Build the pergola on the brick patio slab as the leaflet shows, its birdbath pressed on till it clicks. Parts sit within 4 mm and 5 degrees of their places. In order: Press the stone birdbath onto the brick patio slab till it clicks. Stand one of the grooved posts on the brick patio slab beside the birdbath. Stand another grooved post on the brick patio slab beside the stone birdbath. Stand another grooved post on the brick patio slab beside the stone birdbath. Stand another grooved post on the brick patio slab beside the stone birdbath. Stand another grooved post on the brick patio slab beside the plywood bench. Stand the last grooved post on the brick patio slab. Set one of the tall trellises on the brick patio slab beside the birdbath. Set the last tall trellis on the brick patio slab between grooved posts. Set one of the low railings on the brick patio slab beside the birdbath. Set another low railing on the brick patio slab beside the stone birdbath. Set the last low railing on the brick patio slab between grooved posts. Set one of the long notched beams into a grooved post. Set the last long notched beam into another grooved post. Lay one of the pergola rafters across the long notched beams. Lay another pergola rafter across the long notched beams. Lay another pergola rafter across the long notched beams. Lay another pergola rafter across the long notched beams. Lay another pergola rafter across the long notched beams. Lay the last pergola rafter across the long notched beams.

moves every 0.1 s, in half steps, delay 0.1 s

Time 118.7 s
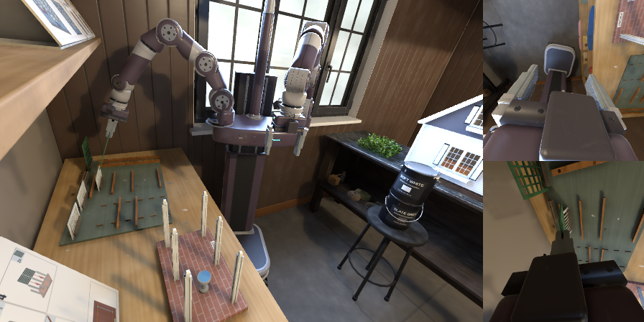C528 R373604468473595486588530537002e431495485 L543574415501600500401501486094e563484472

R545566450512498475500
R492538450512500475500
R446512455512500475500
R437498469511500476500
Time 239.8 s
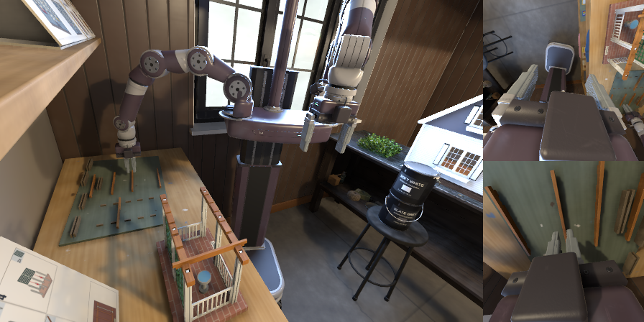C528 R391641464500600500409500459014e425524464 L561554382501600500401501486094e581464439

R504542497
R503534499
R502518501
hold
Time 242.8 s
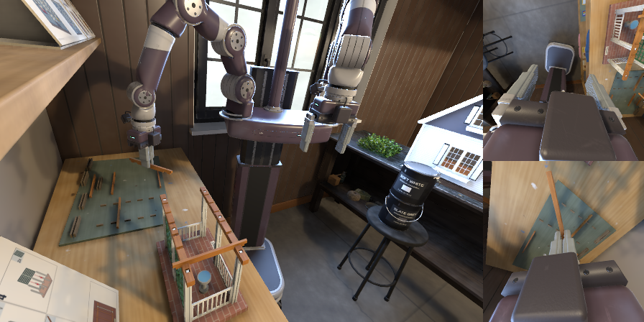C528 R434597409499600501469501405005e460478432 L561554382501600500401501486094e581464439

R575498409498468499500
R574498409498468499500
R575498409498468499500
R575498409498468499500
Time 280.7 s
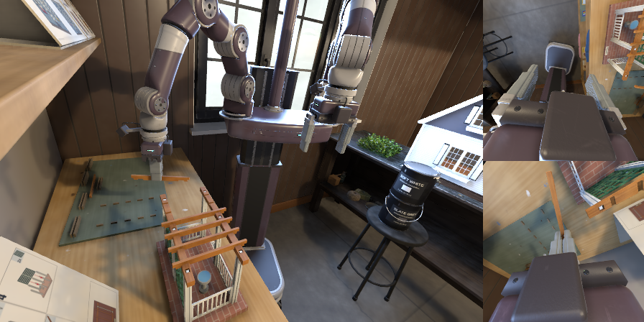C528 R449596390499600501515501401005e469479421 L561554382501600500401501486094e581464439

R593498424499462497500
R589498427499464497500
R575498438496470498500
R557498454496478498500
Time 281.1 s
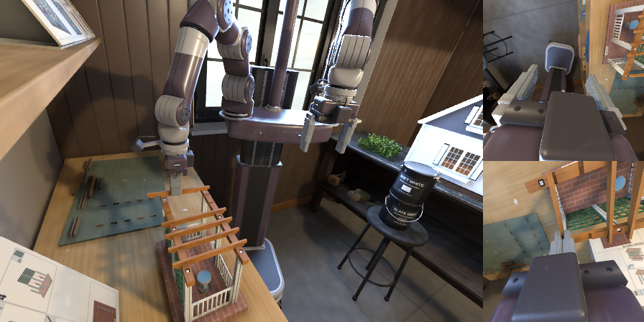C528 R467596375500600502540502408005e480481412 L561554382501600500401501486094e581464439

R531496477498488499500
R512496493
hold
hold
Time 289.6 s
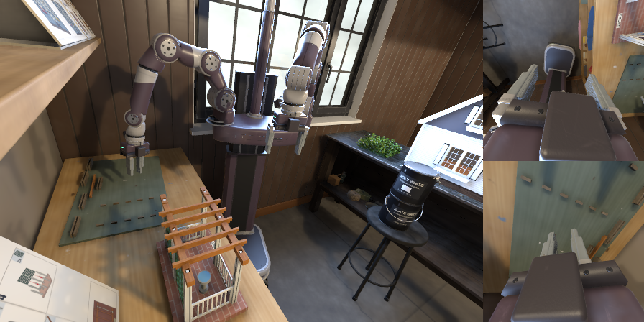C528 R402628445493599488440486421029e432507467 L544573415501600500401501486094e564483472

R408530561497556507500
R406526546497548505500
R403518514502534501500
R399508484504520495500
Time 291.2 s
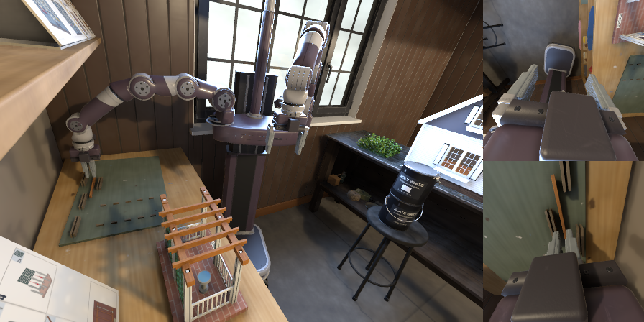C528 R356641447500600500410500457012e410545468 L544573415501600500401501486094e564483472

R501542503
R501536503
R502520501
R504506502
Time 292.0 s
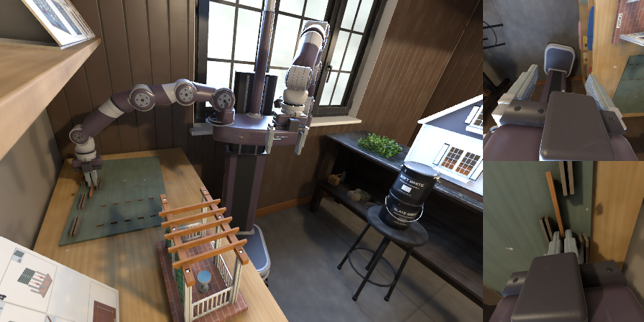C528 R355650448500600500410500457005e409553468 L544573415501600500401501486094e564483472

R502496501
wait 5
R502498505
hold
R503496504
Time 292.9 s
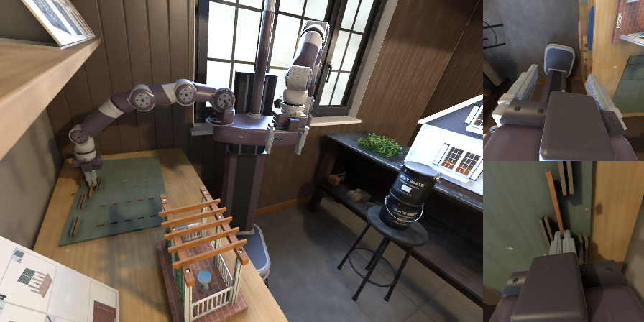C528 R355650448500600500410500457005e409553468 L544573415501600500401501486094e564483472

hold
hold
R504474502
R506448501
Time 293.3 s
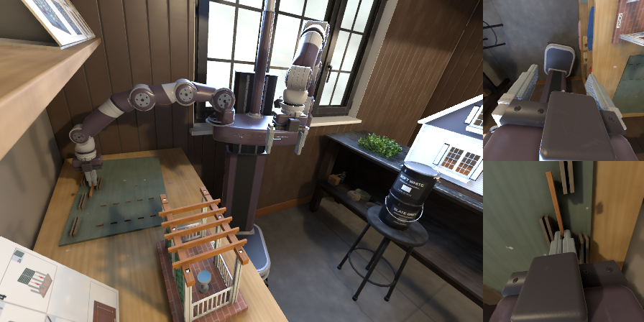C528 R355650448500600500410500457005e409552468 L544573415501600500401501486094e564483472

R519432493498508499500
R536430484498516499500
R554426474501524498500
R566420467501528498500
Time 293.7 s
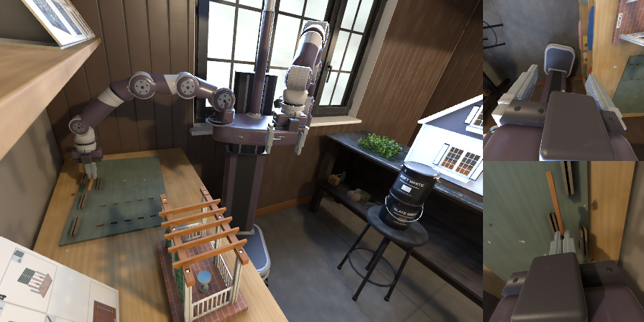C528 R360636446499600499407499464005e413533466 L544573415501600500401501486094e564483472

R572416463501530498500
R572416463499532497500
R572416465499532497500
R572418465499532497500
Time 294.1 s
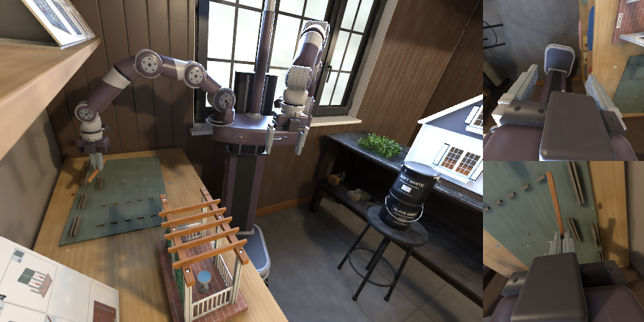C528 R374619438499600499401499486005e423514463 L544573415501600500401501486094e564483472

R572418463499532497500
R575422462501534498500
R581432458502534496500
R587442455499534497500
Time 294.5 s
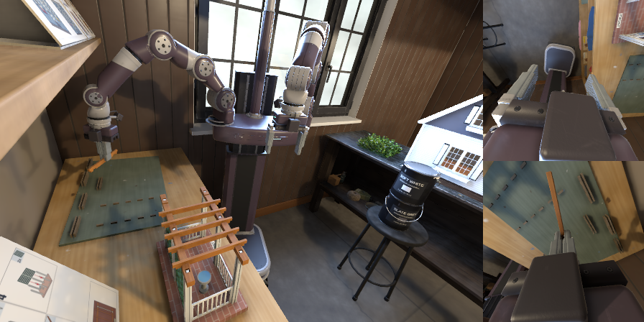C528 R389604430498600500400498509005e436500461 L544573415501600500401501486094e564483472

R593456453499534497500
R598470451499534497500
R601484448499532497500
R601494448499532497500
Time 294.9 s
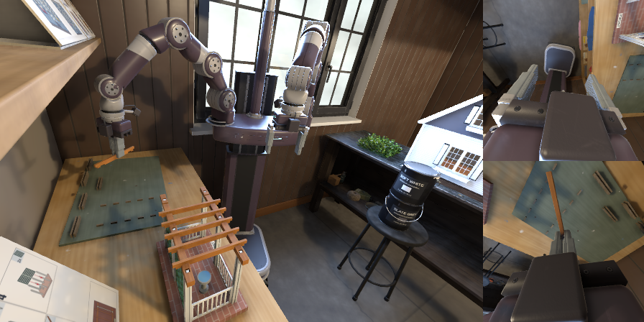C528 R408596419499600500406499533005e448493457 L544573415501600500401501486094e564483472

R600498447499532497500
R601498445499532497500
R602498446499532497500
R602498446499532497500
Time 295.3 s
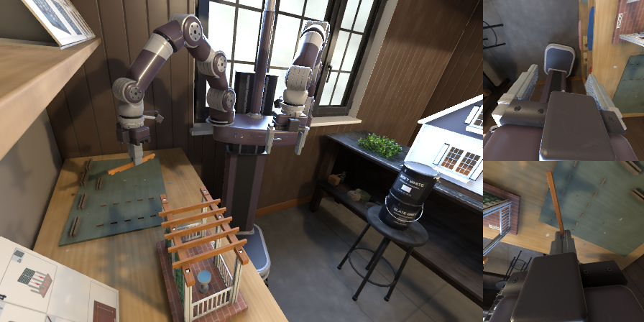C528 R425596410499600500414499551005e455492453 L544573415501600500401501486094e564483472

R604496447498532499500
R602496446498532499500
R602498446499532497500
R602498446499532497500
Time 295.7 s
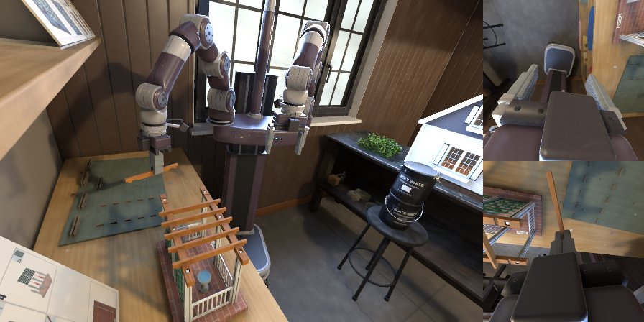C528 R446595399499600500428499569005e466492448 L544573415501600500401501486094e564483472

R600498447499532497500
R596498450498530499500
R581498458498524499500
R560498471498518499500
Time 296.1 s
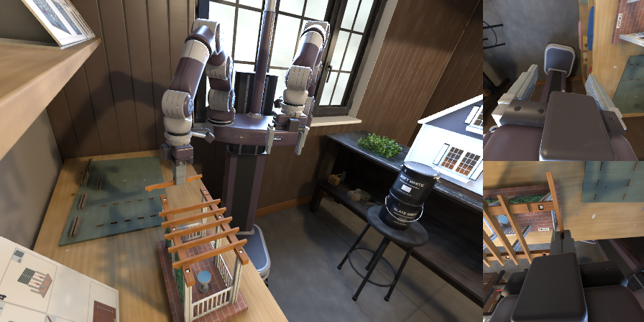C528 R466595387499600501446499584005e475495442 L544573415501600500401501486094e564483472

R534498485499510497500
hold
hold
hold
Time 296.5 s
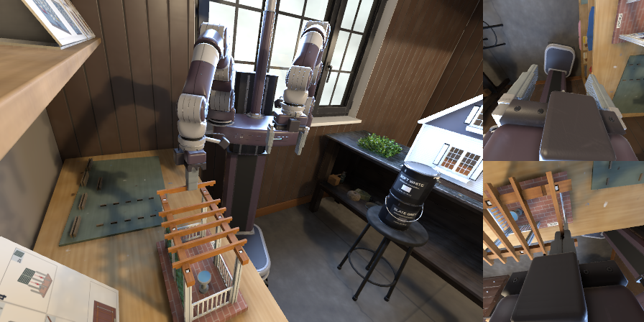C528 R474595383500600501453500588005e479497439 L544573415501600500401501486094e564483472

R500506500
R499516497
R496520498
R497518501499502502510
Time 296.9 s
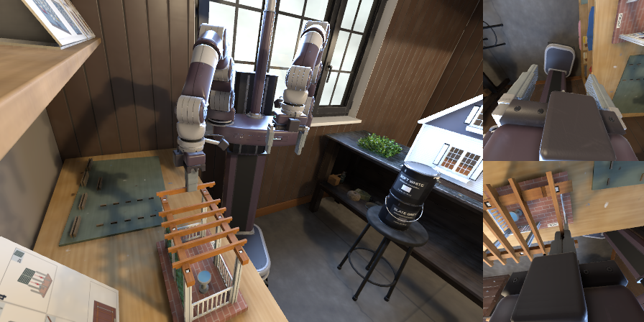C528 R474597383501600501453500588005e479498438 L544573415501600500401501486094e564483472

R499510502499502502507
R501502503500500500500
hold
R502498501
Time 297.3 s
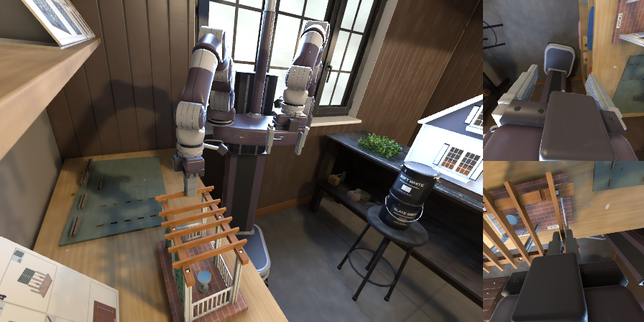C528 R473600383500600501453499588012e478499437 L544573415501600500401501486094e564483472

R502506496
R501512494
R500510491
R498502490
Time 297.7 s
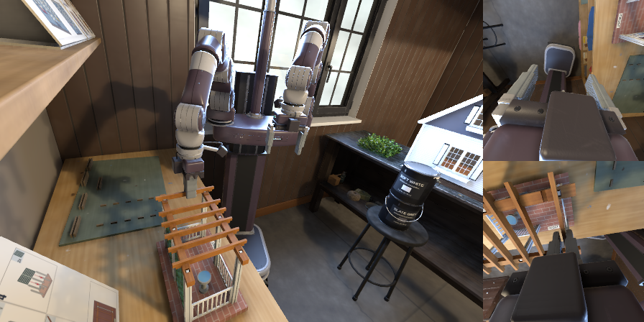C528 R473602381500600501453499588012e478501435 L544573415501600500401501486094e564483472

R498498490
R499498488
R498498490
R498498490
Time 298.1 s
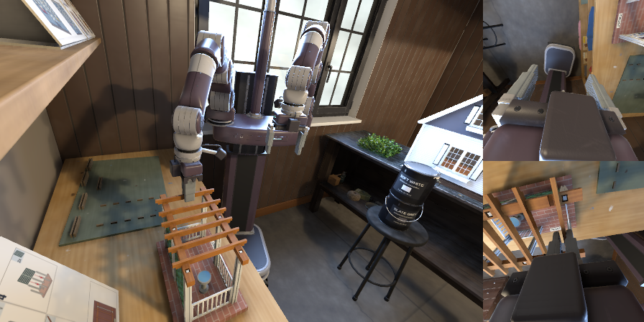C528 R473602379500600501453499588012e478503434 L544573415501600500401501486094e564483472

R499498488
R501498489
R501498494
R501498498
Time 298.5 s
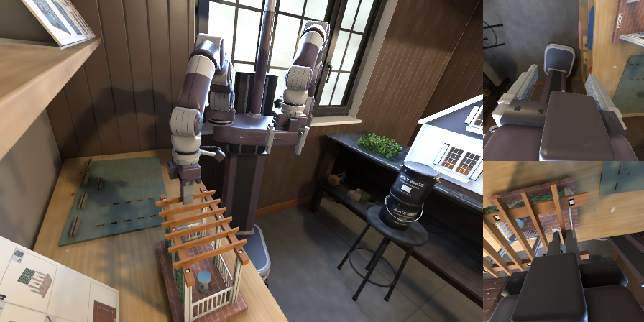C528 R472602376500600501453499588012e478505433 L544573415501600500401501486094e564483472

R503494504
R502488510
R503474517
R503462528
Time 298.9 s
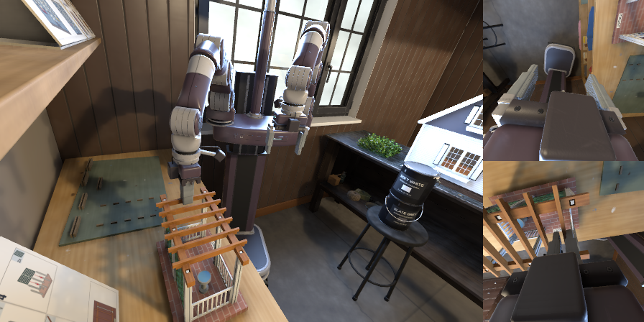C528 R472601376500600501453499588012e478504433 L544573415501600500401501486094e564483472

R494456546
R483458560
R481464560500500500500
R486472549
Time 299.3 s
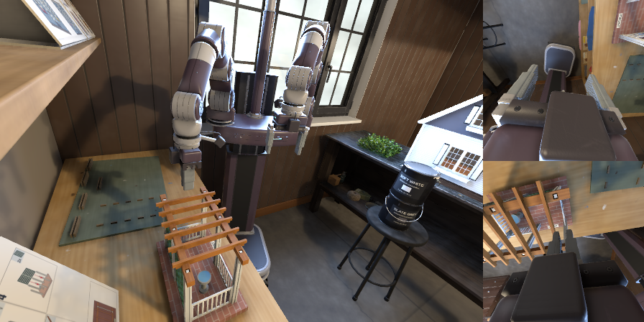C528 R471594384500600500453500588012e477495441 L544573415501600500401501486094e564483472

R491482529
hold
R501498503
hold
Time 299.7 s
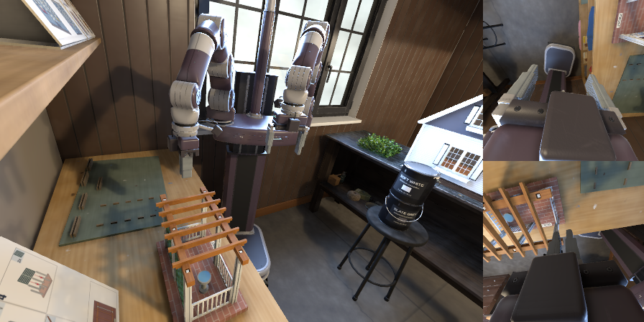C528 R468590391500600500453500588012e476491446 L544573415501600500401501486094e564483472

R502496505498500499540
R501486521491500500540
R502476538484500501540
R502462556476500500500
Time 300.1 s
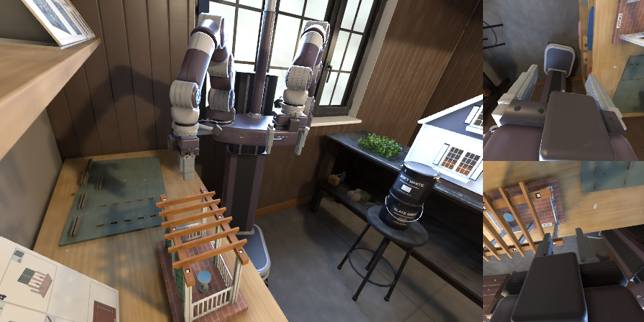C528 R468589392500600498453502588052e476489448 L544573414501600500401501486094e564483472

R501456564471500500500
R501460560473500501500e509452590
R503470546480500500500
R502482523489500499500
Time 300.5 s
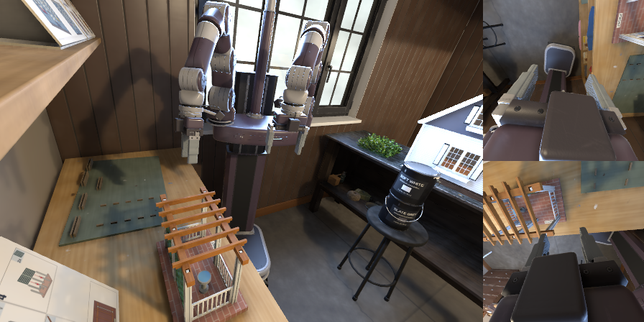C528 R468581405500597477453520586070e478477470 L544572415501600500401501486094e564482472

R500494509
hold
hold
hold
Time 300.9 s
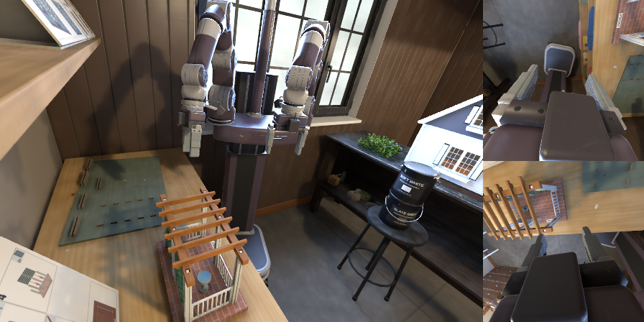C528 R468579406500597474453523585070e479477472 L544573415501600500401501486094e564482472

hold
hold
hold
hold
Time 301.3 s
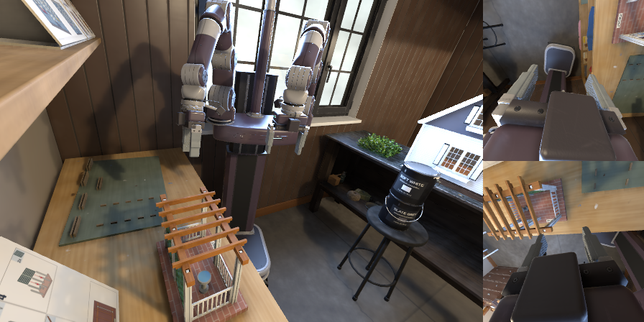C528 R468579406500597475453523585070e479477472 L544573415501600500401501486094e564482472

hold
hold
hold
hold
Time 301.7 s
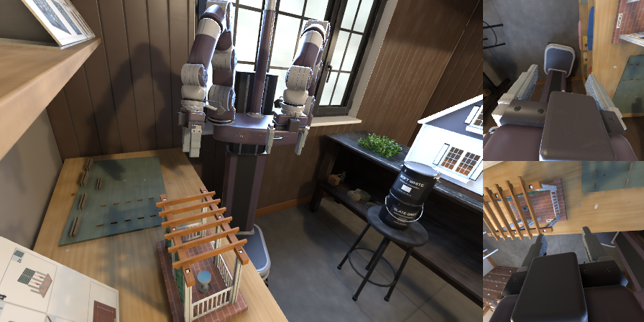C528 R468579406500597475453523585070e479477472 L544573415501600500401501486094e564482472

hold
hold
hold
hold
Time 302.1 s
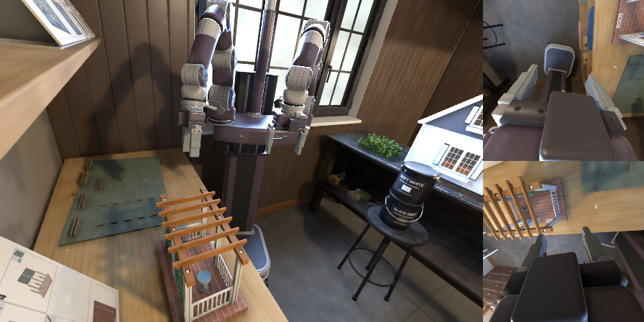C528 R468579406500597475453523585070e479477472 L544573415501600500401501486094e564482472

done
